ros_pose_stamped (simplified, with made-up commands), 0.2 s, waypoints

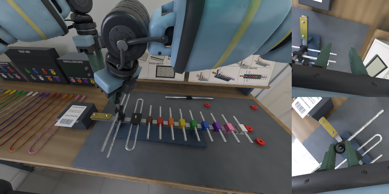R 445 134 215, 22 37 -90, 86 -50 0, 21. L 589 248 247, 0 -1 -100, 100 -1 0, 40. Base. Camera 210 8 428, 74 7 -67, 10 -99 0
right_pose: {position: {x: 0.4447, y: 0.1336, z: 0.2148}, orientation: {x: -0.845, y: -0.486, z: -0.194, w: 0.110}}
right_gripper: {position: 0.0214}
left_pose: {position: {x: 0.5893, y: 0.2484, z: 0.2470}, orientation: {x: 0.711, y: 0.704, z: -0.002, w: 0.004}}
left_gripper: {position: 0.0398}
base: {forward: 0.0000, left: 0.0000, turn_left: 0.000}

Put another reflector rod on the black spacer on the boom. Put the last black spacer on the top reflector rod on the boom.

right_pose: {position: {x: 0.4447, y: 0.1335, z: 0.1918}, orientation: {x: -0.845, y: -0.487, z: -0.194, w: 0.110}}
right_gripper: {position: 0.0004}
left_pose: {position: {x: 0.5893, y: 0.2483, z: 0.2465}, orientation: {x: 0.711, y: 0.703, z: -0.002, w: 0.004}}
